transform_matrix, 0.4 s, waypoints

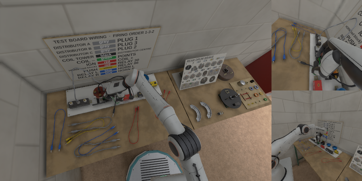R 692 399 133, -19 3 -98, 20 98 0, 10, tips 24 44 155, 25 89 156, 9 62 105, -14 57 94, -30 55 85. Base. Camera 359 365 989, 43 -14 -89, -9 -99 11
matrix: -0.962 0.199 -0.187 0.692 0.196 0.980 0.033 0.399 0.190 -0.005 -0.982 0.133; gripper: 0.010; thumb: 0.024 0.044 0.155; index: 0.025 0.089 0.156; middle: 0.009 0.062 0.105; ring: -0.014 0.057 0.094; little: -0.030 0.055 0.085
base: 0.000 0.000 0.000

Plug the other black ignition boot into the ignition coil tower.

matrix: -0.974 0.188 -0.124 0.683 0.186 0.982 0.028 0.398 0.127 0.004 -0.992 0.134; gripper: 0.011; index: 0.025 0.090 0.156; little: -0.030 0.056 0.084
